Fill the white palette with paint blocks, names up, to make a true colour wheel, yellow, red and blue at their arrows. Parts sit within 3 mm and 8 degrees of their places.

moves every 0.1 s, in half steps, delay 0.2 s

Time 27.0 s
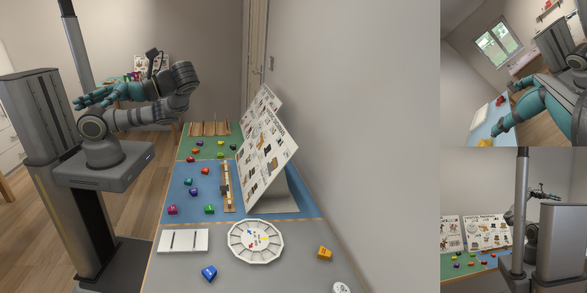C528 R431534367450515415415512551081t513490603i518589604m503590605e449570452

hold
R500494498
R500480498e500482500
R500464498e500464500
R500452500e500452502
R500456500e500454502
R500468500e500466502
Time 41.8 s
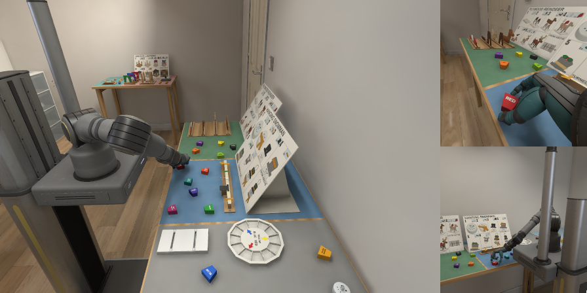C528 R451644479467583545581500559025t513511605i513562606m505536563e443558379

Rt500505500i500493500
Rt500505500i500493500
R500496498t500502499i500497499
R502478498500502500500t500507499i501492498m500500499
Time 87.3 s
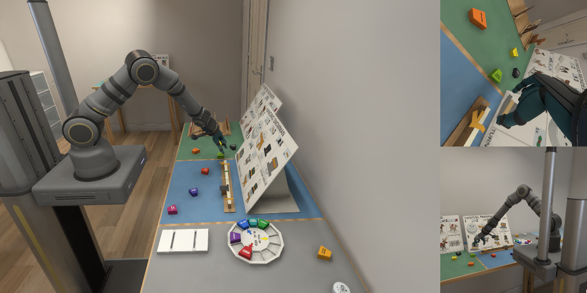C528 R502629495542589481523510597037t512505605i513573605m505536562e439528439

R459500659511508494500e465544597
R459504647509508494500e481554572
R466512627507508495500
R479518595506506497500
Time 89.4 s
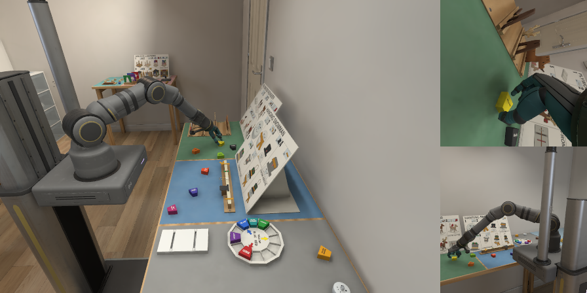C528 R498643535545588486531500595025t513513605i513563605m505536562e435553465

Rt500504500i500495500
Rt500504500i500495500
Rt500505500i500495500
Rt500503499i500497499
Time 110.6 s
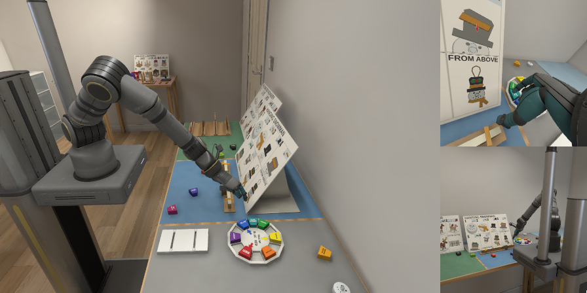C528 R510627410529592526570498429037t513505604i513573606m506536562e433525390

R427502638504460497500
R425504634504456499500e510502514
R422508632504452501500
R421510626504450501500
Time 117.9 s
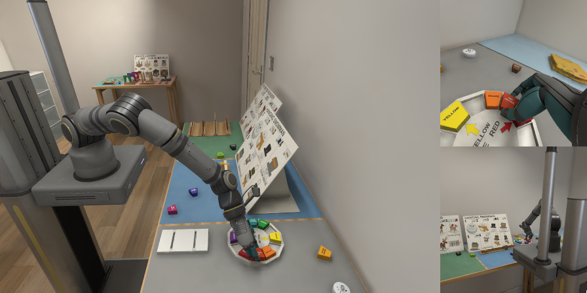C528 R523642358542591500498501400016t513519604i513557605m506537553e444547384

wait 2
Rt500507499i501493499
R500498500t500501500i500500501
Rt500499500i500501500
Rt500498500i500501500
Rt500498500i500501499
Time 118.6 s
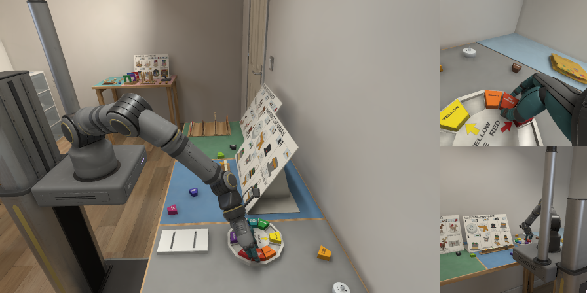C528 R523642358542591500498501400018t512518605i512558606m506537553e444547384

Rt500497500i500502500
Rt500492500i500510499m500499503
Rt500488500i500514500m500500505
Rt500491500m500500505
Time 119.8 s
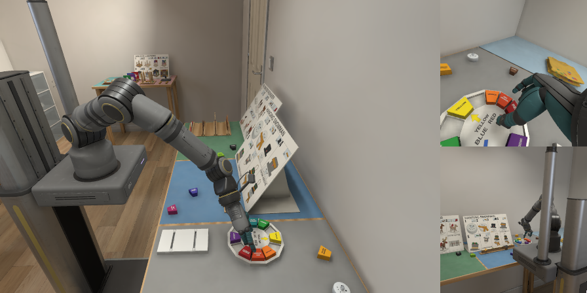C528 R517631367541591502503501400038t512505605i512574606m506537562e438533388

R410494628500484510500e478452538
R407496627498482511500e482458541
R405498627498480512500
R403498625496480515500
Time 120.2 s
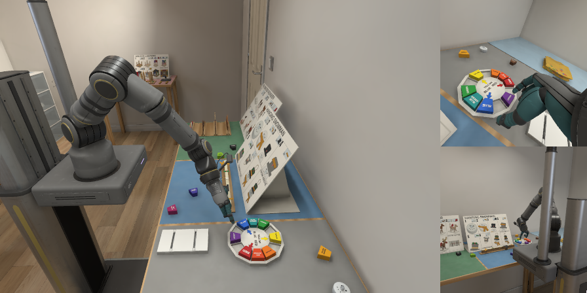C528 R502629390537593505512500401038t512505605i512574606m506537562e434524395

R403500623497480519500
R402504621495482521500
R409508612495484521500
R421512598495486521500e518508536
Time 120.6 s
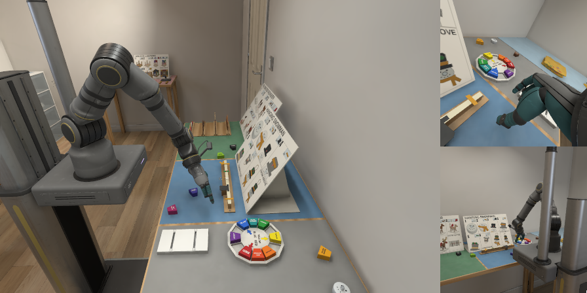C528 R485628412528596507524500403037t512505605i512574606m506537562e433519404

R439514575497488517500e522516525
R461518549496492513500
R480514528
hold
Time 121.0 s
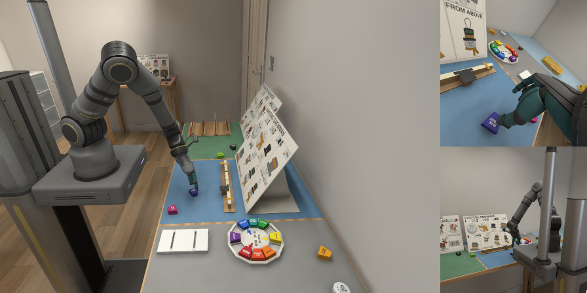C528 R471631428517598505532500405037t512505605i512574606m506537562e436521409

hold
hold
hold
hold
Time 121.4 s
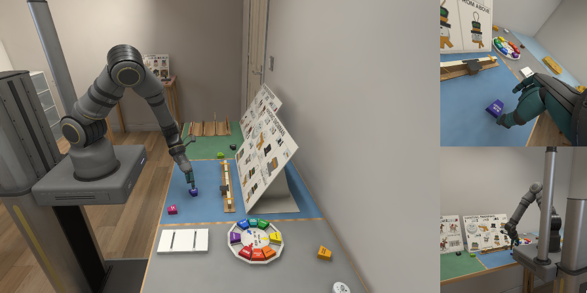C528 R470632431515599505533500406037t512505605i512574606m506537562e438522410

hold
R502514498t500502500i500498500
R504528499t500504500i500496500
R506542499
R508546501t500504500i500496500
R508544499502502500500t500503500i500496500
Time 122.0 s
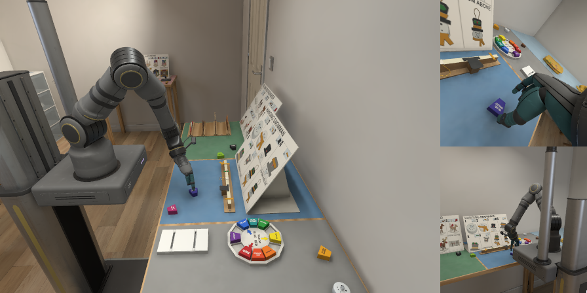C528 R470636431514599505533500406033t512508605i512570606m506537562e441525410

R506536499t500504500i500496500
R504524499t500504500i500495500
R502514500t500504500i500495500
Rt500504500i500494500
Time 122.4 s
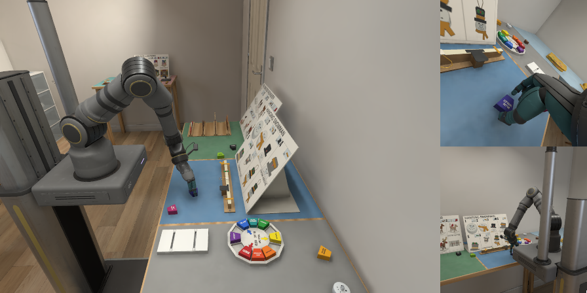C528 R471643431515599505532500405027t513512605i512566606m506537562e445531411

Rt500504500i500494500
Rt500504500i500494500
Rt500505500i500494500
Rt500505500i500498500
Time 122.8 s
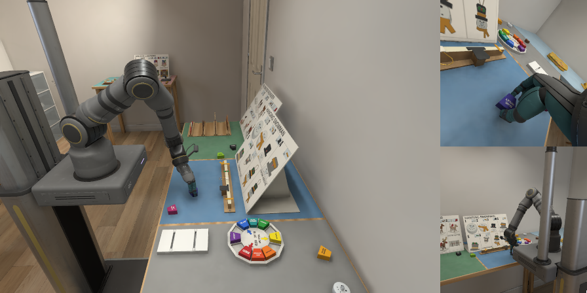C528 R472644431515599505532501405019t513517605i512559606m506537562e446531411

R500496500t500504499i501494499
R502478498500498500500t501509498i502489497m500500498
R507456491502496498500t501513496i502484495m500500497
R529438465505488491500i502486496
R552432433507478483500t501515497i502486496m500500497
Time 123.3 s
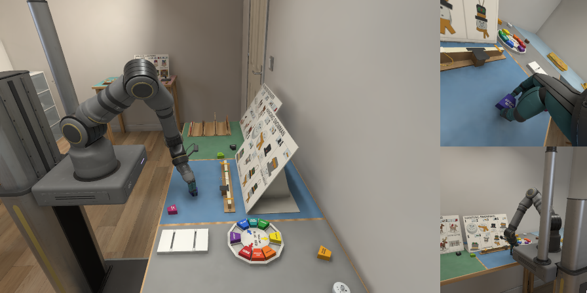C528 R472642431515599506532501405017t513518605i513557606m506537561e444528411

R575442401509468480500e424442446
R588460380507462481500m500500497e435462440
R594478369502456489500e453486437
R595490363498450498500
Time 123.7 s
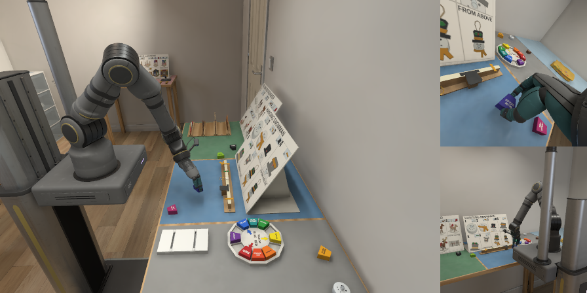C528 R482631419523597513545501411016t513518604i513556605m506537558e431518402

R597500364493446505500m500500498
R598508368487446510500
R593518387486452512500
R580526410488460512500m500501498
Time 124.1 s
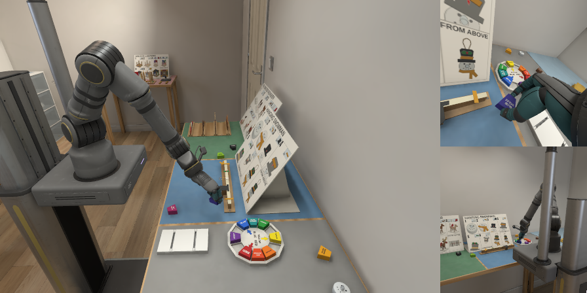C528 R498630396519597518569500428016t513518605i513556605m506537555e429520393

R557530442491470508500
R535530468495480505500
R516520487
R508510497498496500500
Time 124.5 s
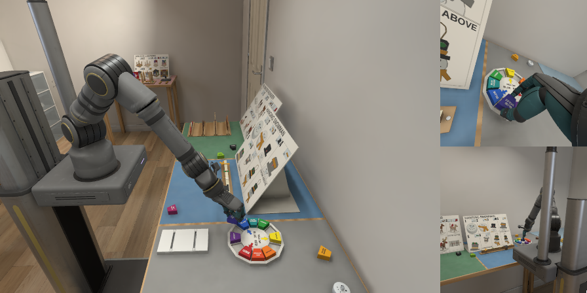C528 R510634381508599514584501446017t513518605i513556605m506538553e435527391

hold
hold
hold
hold
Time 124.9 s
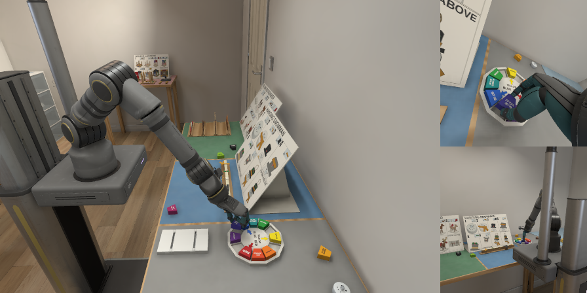C528 R512636380507599514586501448017t513518605i513556605m506538553e436529390

hold
R498508498504500497500
R497514496506500497500
R497520496506500497500
R500520498504500497500
R500520500
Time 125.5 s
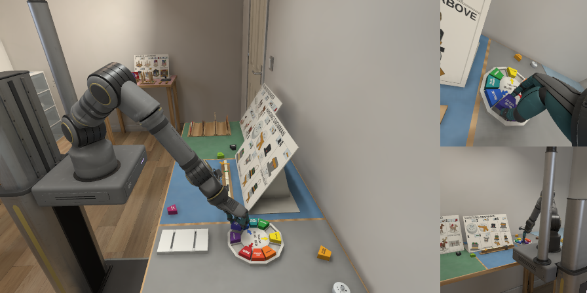C528 R511638380508598515586501448017t513518605i513556605m506538553e435531386

R500518500
R500514500
R500510500
hold
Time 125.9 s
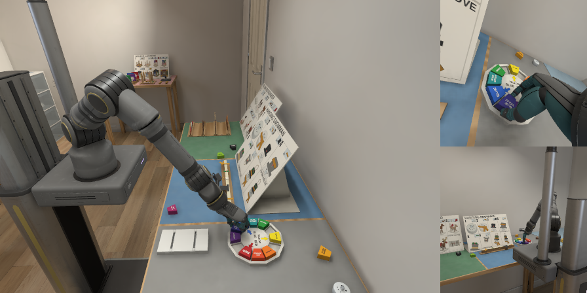C528 R511641380509598517586501448017t513518605i513556605m506538553e435534384

hold
hold
R500498500t501511498i501489498
Rt500504499i500496499
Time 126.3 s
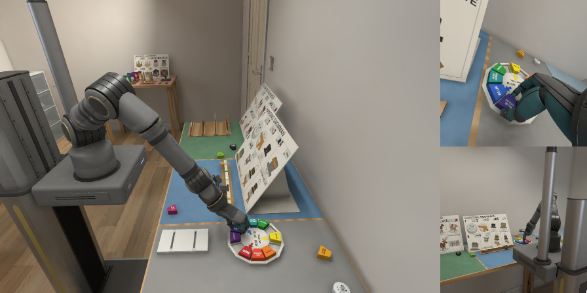C528 R511642380509598517586501448017t513518605i513556605m506538553e436534383

Rt500499500i500501500
R500498500t500498500
Rt500498500i500501500
Rt500498500i500502500
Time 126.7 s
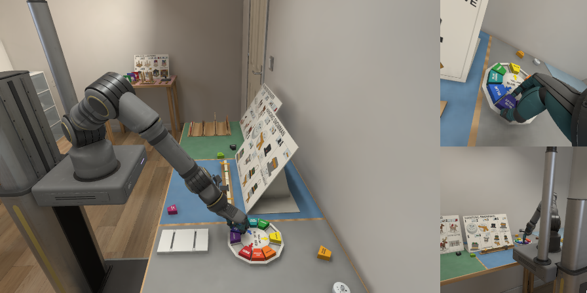C528 R511642380509598517586501448019t513517605i512558606m506538553e435534383

Rt500495500i500507500m500500501
Rt500491500i500512500m500499505
Rt500490500i500512500m500500505
R498484500t500494500m499500505
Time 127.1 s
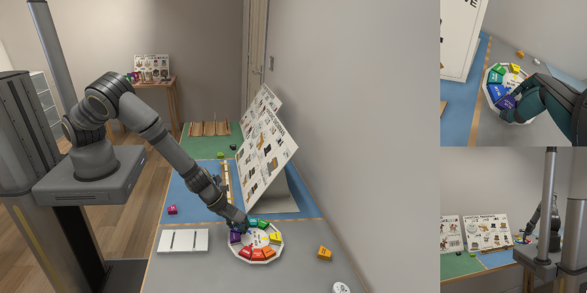C528 R511642380509598517586501448025t512513605i512563606m506538554e435534383

R496462501500498500500m499500505
R477444508506484509500
R450436518511468518500
R414442530522452525500
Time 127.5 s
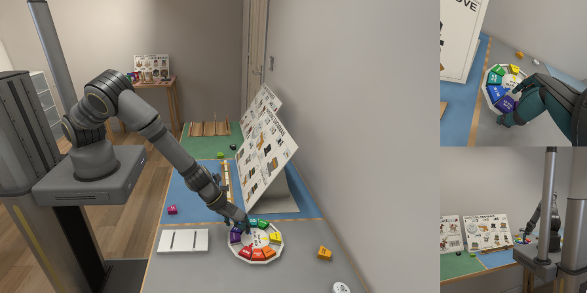C528 R511638380509598517586501449037t512506605i512572606m505537560e434529386

R384454535532444525500e437448500
R362472535539440516500e423468466
R356484534543440503500
R354496538541440489500
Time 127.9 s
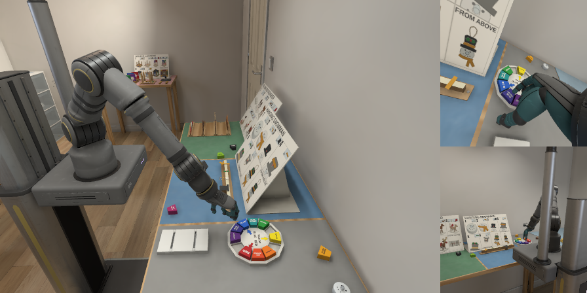C528 R495629386490595529595518476037t512506605i512573606m505537562e423520387

R357506544535440478500
R372516549524446474500
R393524550514454473500
R424528545507464481500
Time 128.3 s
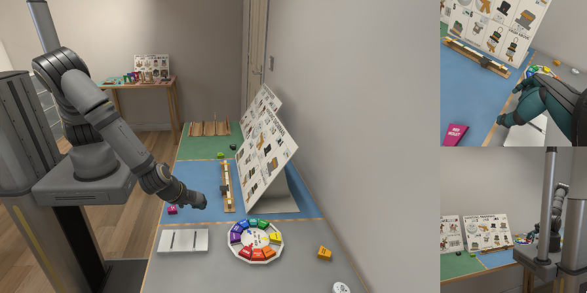C528 R469628393482588544598512515037t512506605i512573606m505537562e408521376

R453526534502476488500
R477520520501486494500
hold
hold
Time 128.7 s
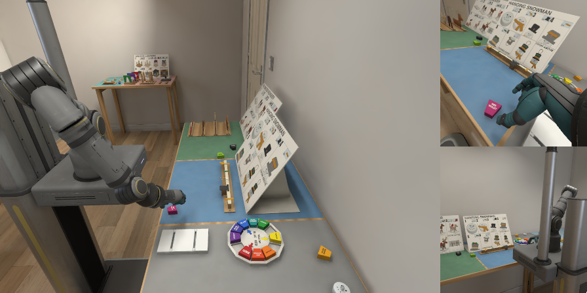C528 R457633400484588544594500534037t512506605i512573606m505537562e403525370

hold
hold
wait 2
R501510506t500504500i500498500
R498522514t500505500i500497500
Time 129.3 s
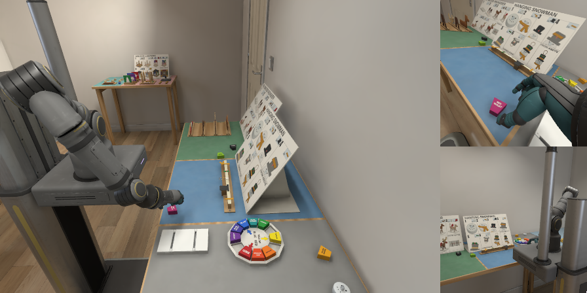C528 R456634401483588544593500536037t512506605i512573606m505537562e403525370

R497534521500500502500
R495540521t500504500i500497500
R495538519t500504500i500496500
R495530517i500496500
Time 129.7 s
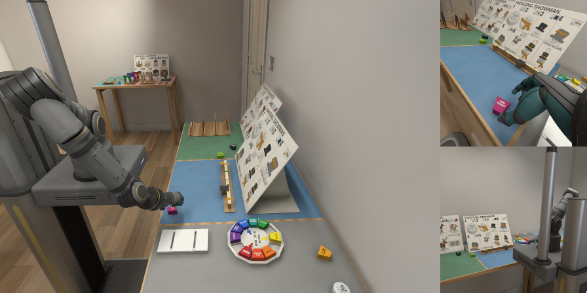C528 R455639404483588544593500536031t512510605i512570606m505537562e404530366

R496520511t500504500i500495500
R499514506t500504500i500494500
Rt500504500i500494500
Rt500504500i500493500
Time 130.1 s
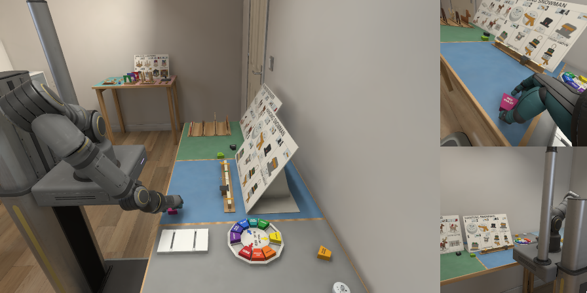C528 R454643406483588544593500536024t513515605i512564606m505537562e404534363

Rt500504500i500493500
Rt500504500i500493500
Rt500502499i500496499
R500496500t500507498i501491497m500500499
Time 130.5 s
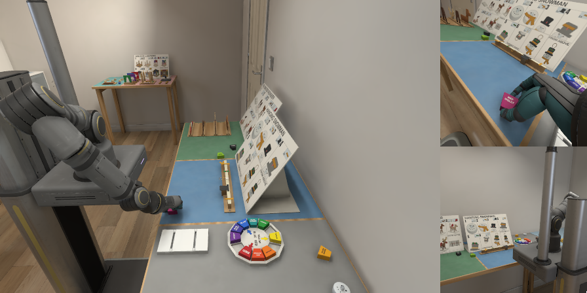C528 R455644406483588544593500536018t513518605i512558606m505537562e404535363

R500480500t501513497i502487496m500500497
R508460501500506502500t501515497i502486496
R538444500501522506500m500500497
R573436500502540514500m500500497
R605438497501552520500
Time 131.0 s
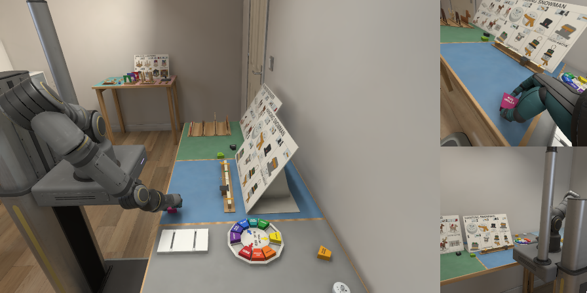C528 R455640406483588544594501534016t513518604i513556605m505537559e403530366

R624444492500558522500m500500497
R629452485497562521500
R626460479495566519500
R613470471493572517500m500500498
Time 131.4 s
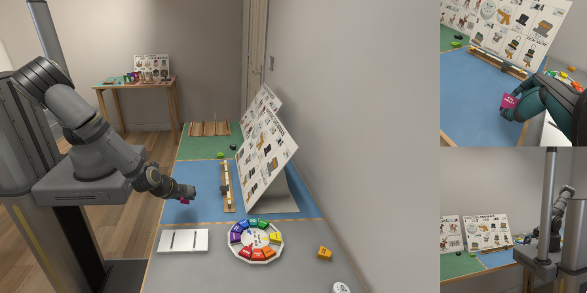C528 R473629405487586549599513504016t513518604i512556605m505537556e411521377

R597478464490576514500
R580486454485578509500
R563494449483580505500
R544500444480580503500
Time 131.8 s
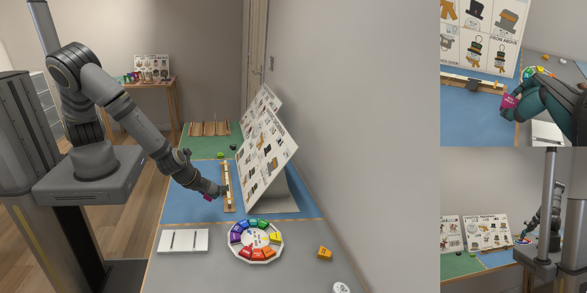C528 R493624400499587549590522462016t513518604i512556605m505537554e421517390

R529504443480582499500
R517508442479582497500
R511510441479582495500
R505512444481582495500
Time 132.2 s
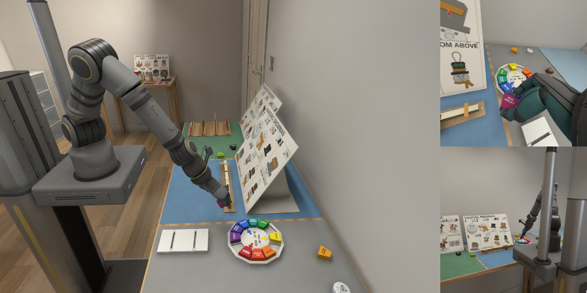C528 R501624390518592535561517423016t513518604i512556605m505537553e426517396

R503514447481582493500
R502516451483582493500
R505516455485582492500
R507516458487582492500
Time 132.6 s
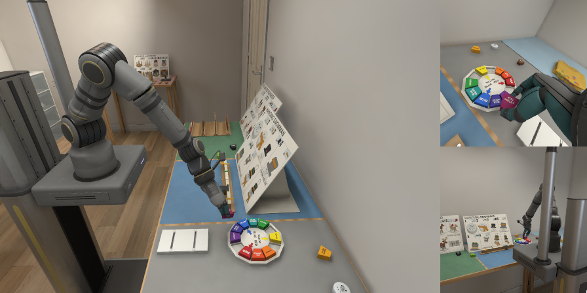C528 R503626380534593512517506402016t513518604i512556605m505537553e432521397

R510516462489584492500
R515516465490582491500
R519518470492582491500
R524520474492580491500
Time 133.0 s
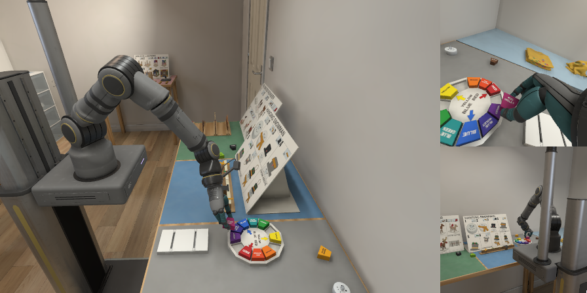C528 R505629372538591486467500405016t513518604i512556605m505537553e442531398

R525522480495578493500
R522524484497568494500
R516524489497556494500
R509520494497540496500
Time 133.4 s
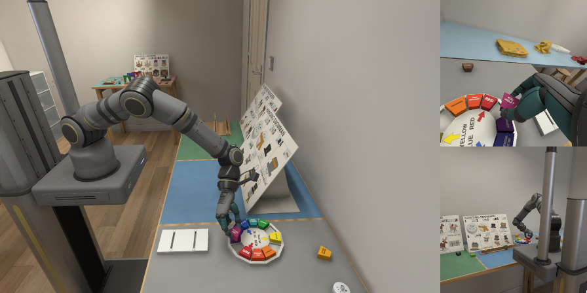C528 R508632367531589466427499432016t513518604i512556605m505537553e451546399

R504514497500526498500
R502508500500512498500
hold
hold
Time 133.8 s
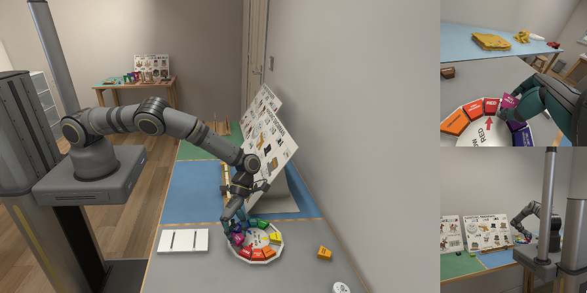C528 R510636366523588459413500451016t513518604i512556605m505537553e454556400

hold
hold
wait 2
R500506498
R502514498498500498500
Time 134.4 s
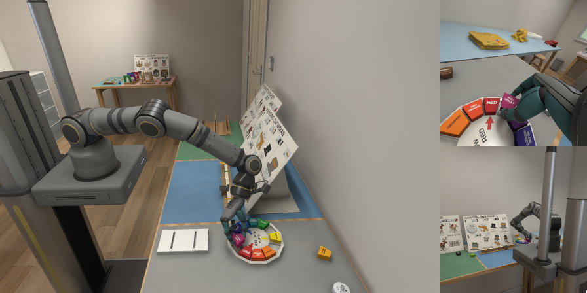C528 R510636366523588458413500451016t513518604i512556605m505537553e454556400

R502520498
R500522500
R498522500
R500518500
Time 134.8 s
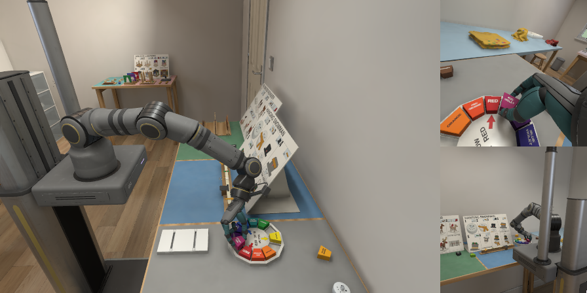C528 R510639366524587458413500451016t513518604i512556605m505537553e454558401

R500514500
R500510500
hold
hold
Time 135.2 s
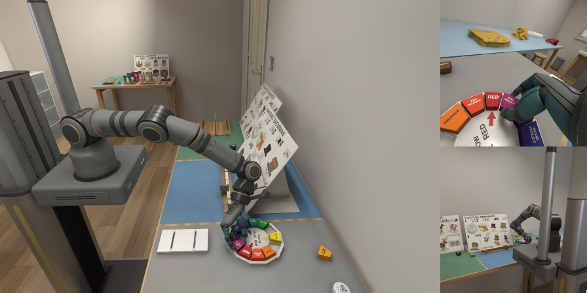C528 R510642366524587457413500452016t513518604i512556605m505537553e455560401

hold
R500498498t501511498i502490498
Rt500504499i500497499
Rt500499500i500501500
R500498500t500498500i500501500
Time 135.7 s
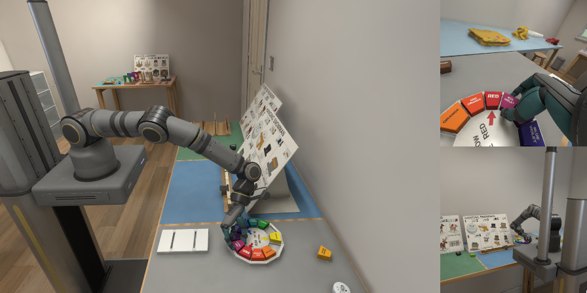C528 R510642366524587458413501451017t513518604i513557605m505537553e455560401

Rt500498500i500501500
Rt500498500i500502500
Rt500495500i500507500m500500501
Rt500490500i500512500m500499505
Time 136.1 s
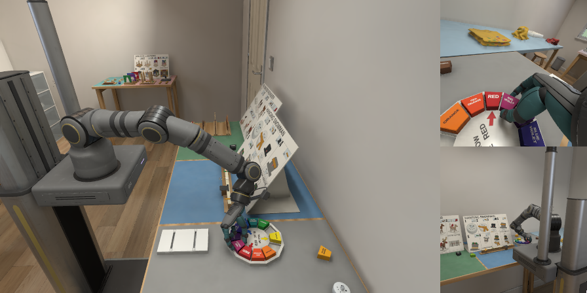C528 R510642366524587458413501451020t512515604i512559605m505537553e455560401

Rt500490500i500512500m500499506
R500484500t500494500m500499506
R498464502500498500500m500500504
R497444531499492504500m500501503
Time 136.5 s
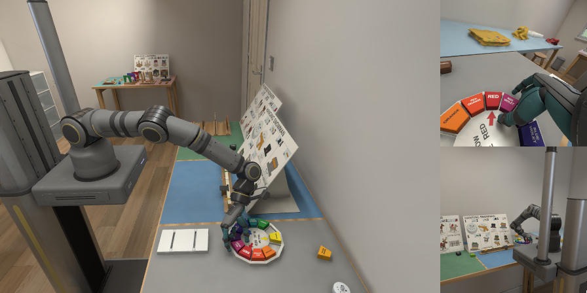C528 R510641366524587458413500451036t512506605i512572605m505536559e455560401

R495436570499484508500
R494446612498476512500
R493462641498470514500
R491480657496468515500
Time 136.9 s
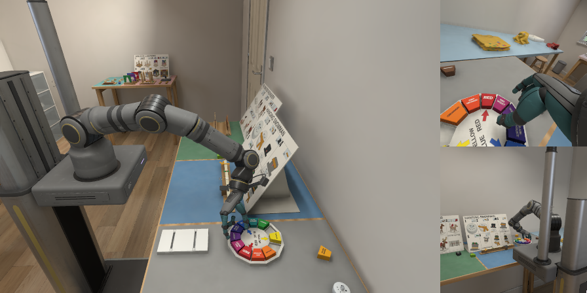C528 R510632376524588459417497444037t512505604i512573605m505537562e453550404

R492492661498466512500
R492498663498464511500
R492500661499462508500
R490500664501462506500
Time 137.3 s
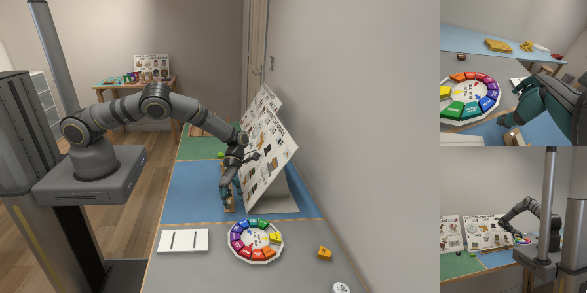C528 R509629404526589463431490429037t512505604i512573605m505537562e454547416

R488500662501460504500
R486500660502458500500
R482500659502456498500
R478500660505456495500
